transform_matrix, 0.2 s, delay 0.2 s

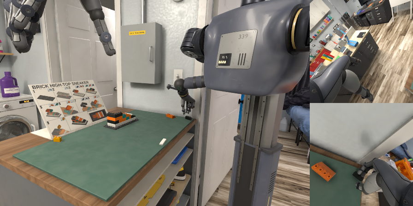R -160 -501 66, 0 0 -100, -97 -23 0, 22, tips 15 28 124, 23 66 125, 6 65 125, -10 40 67, -21 39 59. L 606 53 398, 0 0 -100, -100 0 0, 96, tips 15 12 123, 21 -106 124, 4 -106 125, -13 -107 122, -28 -104 102. Base. Camera 651 352 371, -54 -82 -21, -84 54 2
right matrix: 0.231 -0.973 0.005 -0.160 -0.973 -0.231 -0.002 -0.501 0.003 -0.004 -1.000 0.066; gripper: 0.022; thumb: 0.015 0.028 0.124; index: 0.023 0.066 0.125; middle: 0.006 0.065 0.125; ring: -0.010 0.040 0.067; little: -0.021 0.039 0.059
left matrix: 0.000 -1.000 0.000 0.606 -1.000 0.000 0.000 0.053 0.000 0.000 -1.000 0.398; gripper: 0.096; thumb: 0.015 0.012 0.123; index: 0.021 -0.106 0.124; middle: 0.004 -0.106 0.125; ring: -0.013 -0.107 0.122; little: -0.028 -0.104 0.102
base: 0.000 0.000 0.000

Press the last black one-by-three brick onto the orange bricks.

right matrix: 0.133 -0.991 -0.002 -0.186 -0.991 -0.133 0.003 -0.495 -0.003 0.002 -1.000 0.057; index: 0.023 0.066 0.126; ring: -0.010 0.040 0.066; little: -0.022 0.039 0.059
left matrix: 0.000 -1.000 0.000 0.607 -1.000 0.000 0.000 0.053 0.000 0.000 -1.000 0.398
